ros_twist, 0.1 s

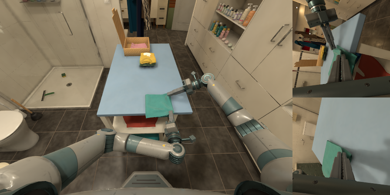R 666 -167 33, 6 83 -56, 13 -56 -82, 3. L 511 -159 27, 96 -9 -26, -27 -40 -88, 3. Base. Head 0 50. Camera 132 -2 637, 64 0 -77, 0 -100 0

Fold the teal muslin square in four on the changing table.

right_twist: {linear: {x: -0.005, y: -0.005, z: -0.008}, angular: {x: 0.04, y: 0.00, z: 0.01}}
right_gripper: {position: 0.003}
left_twist: {linear: {x: -0.003, y: -0.006, z: -0.005}, angular: {x: 0.00, y: 0.00, z: 0.00}}
left_gripper: {position: 0.003}
cmd_vel: {linear: {x: 0.000, y: 0.000}, angular: {z: 0.00}}
head: {pan: 0.00, tilt: 0.00}
